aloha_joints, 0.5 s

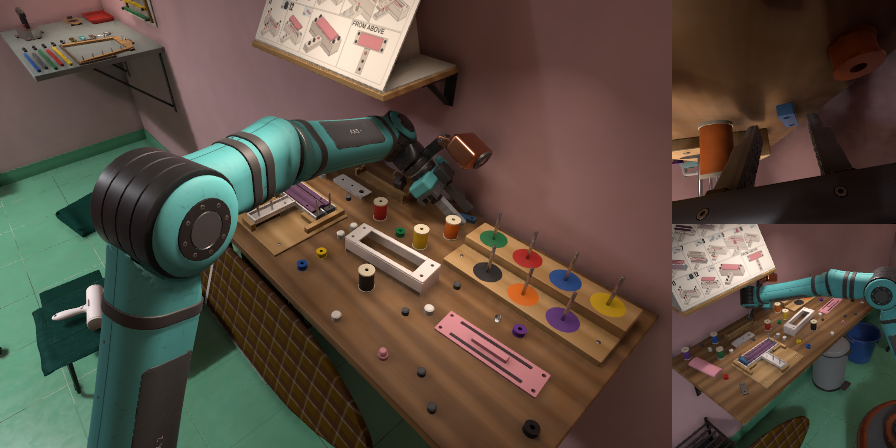R joints -14 22 88 -54 74 103, 889 33 22, 25 -73 -63, 95 32 0, 45. Camera 214 -334 588, 51 59 -63, 74 -67 -3
[-0.249, 0.380, 1.544, -0.935, 1.287, 1.806, 0.41]

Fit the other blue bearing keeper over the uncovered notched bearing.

[-0.248, 0.382, 1.545, -0.937, 1.286, 1.807, 0.11]
